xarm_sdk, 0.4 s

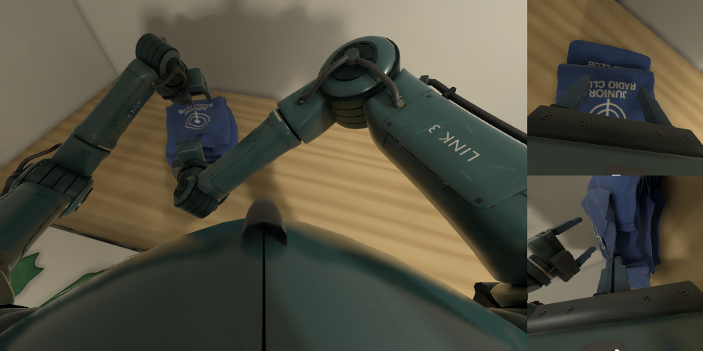R 464 181 96, 89 30 -33, -33 -7 -94, 2. L 633 207 123, 57 2 -82, 14 -99 8, 80. Base. Head 0 54. Camera 102 0 477, 58 0 -81, 0 -100 0
right.set_servo_cartesian([463.7, 181.3, 95.9, -109.3, 2.0, -72.1])
right.set_gripper_position(16)
left.set_servo_cartesian([632.9, 207.4, 123.2, 174.7, -34.3, 11.2])
left.set_gripper_position(618)
base.move(0.0, 0.0, 0.0)
head.move(0.1, 54.4)

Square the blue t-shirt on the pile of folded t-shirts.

right.set_servo_cartesian([463.6, 181.3, 95.9, -109.4, 2.2, -72.2])
right.set_gripper_position(0)
left.set_servo_cartesian([665.5, 215.5, 127.8, 177.1, -34.0, 10.9])
left.set_gripper_position(695)
base.move(0.2, 0.1, 0.0)
